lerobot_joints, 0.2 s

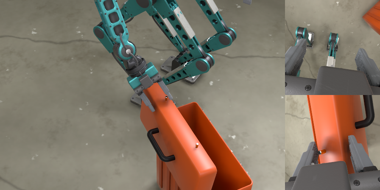R joints -6 102 -54 90 36 13 100, 341 -586 623, 60 4 -80, -48 -78 -40, 58. L joints 80 2 -82 87 80 -97 83, 403 -72 763, 0 0 -100, 0 -100 0, 94. Torso joints 21. Camera 894 -1432 1725, -41 55 -73, 82 57 -3
{"right_j1.pos": -5.6, "right_j2.pos": 101.8, "right_j3.pos": -54.1, "right_j4.pos": 90.2, "right_j5.pos": 35.7, "right_j6.pos": 13.1, "right_j7.pos": 100.1, "right_grip.pos": 62, "left_j1.pos": 80.1, "left_j2.pos": 2.0, "left_j3.pos": -82.0, "left_j4.pos": 86.7, "left_j5.pos": 79.6, "left_j6.pos": -96.9, "left_j7.pos": 83.4, "left_grip.pos": 100, "t1.pos": 21.3}

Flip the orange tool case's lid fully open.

{"right_j1.pos": -6.1, "right_j2.pos": 99.3, "right_j3.pos": -57.0, "right_j4.pos": 82.7, "right_j5.pos": 37.2, "right_j6.pos": 24.3, "right_j7.pos": 101.1, "right_grip.pos": 84, "left_j1.pos": 80.1, "left_j2.pos": 1.9, "left_j3.pos": -82.0, "left_j4.pos": 86.6, "left_j5.pos": 79.6, "left_j6.pos": -96.9, "left_j7.pos": 83.4, "left_grip.pos": 100, "t1.pos": 21.3}
